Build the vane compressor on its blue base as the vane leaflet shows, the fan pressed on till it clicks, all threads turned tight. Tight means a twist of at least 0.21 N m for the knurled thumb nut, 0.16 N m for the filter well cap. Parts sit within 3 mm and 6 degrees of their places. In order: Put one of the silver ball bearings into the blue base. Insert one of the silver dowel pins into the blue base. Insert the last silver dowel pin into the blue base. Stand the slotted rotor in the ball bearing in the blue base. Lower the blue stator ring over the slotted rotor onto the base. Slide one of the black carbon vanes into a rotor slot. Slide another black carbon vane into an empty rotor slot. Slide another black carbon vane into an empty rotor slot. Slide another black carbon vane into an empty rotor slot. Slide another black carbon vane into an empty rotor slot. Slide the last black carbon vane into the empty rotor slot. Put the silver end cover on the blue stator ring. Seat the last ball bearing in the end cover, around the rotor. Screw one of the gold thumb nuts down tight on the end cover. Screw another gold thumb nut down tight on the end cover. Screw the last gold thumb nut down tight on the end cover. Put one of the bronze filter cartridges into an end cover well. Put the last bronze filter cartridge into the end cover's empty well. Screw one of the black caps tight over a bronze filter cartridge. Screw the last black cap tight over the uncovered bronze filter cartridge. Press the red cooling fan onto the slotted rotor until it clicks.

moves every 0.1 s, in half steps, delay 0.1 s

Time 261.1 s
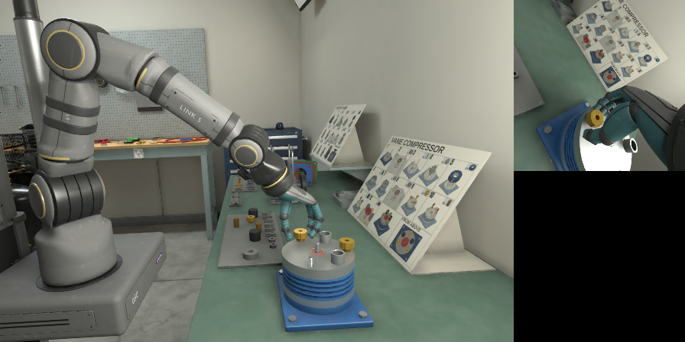C511 R520562394499600499594501534035t512515604i520563606m505563606e431473375

R504496498506352500500
R503496497504346498500
R501498496503344500500
R498502496501344501500t500503500i500496500m500497500
R498504496499344501500t500505500i500494500m500494500
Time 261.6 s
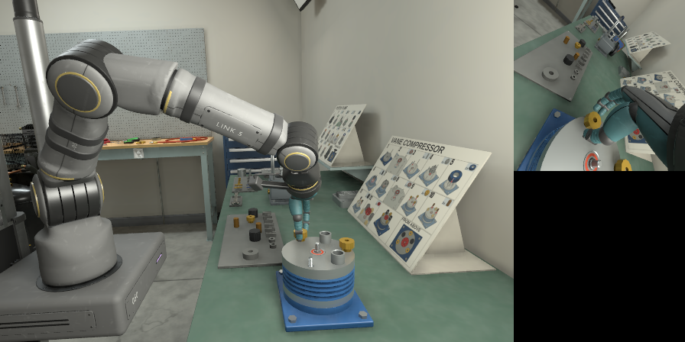C511 R521560394501600500517500599035t512515604i520563606m506563606e446488357

R498504496499352501500
R500502497497394503500t500504500i500494500m500494500
R499502499499442504500t500504500i500494500m500494500
Ri500499499m500494499
Rt500501500i500497499m500498499
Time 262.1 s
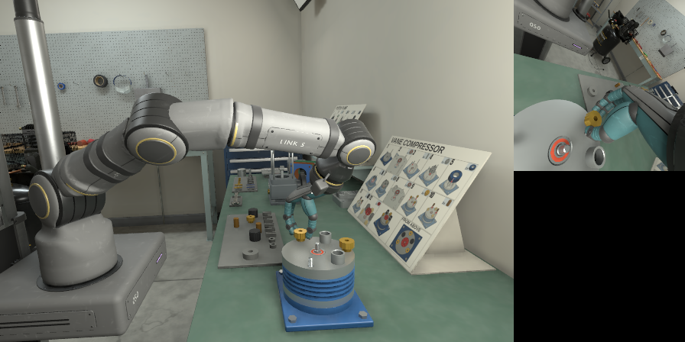C511 R521561394500600501433500574024t513520604i520557606m506556606e464505364

Rt501505499i500495499m500497499
Rt501511497i499492498m499495497
R500500497499526499500t501513496i499491498m499493497
R500500497499574499500
R500500497500620500500t502513497m500493498
R500498497500648500500i498491498
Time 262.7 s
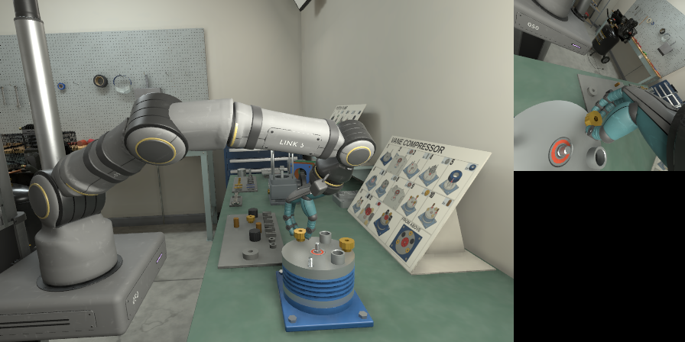C511 R521561394500600500441500581021t512522604i521556606m505555605e462503362

R499500499501656501500
R499500499500658503500
R499500499501660501500
R500502497501660501500
R498502496500646500500
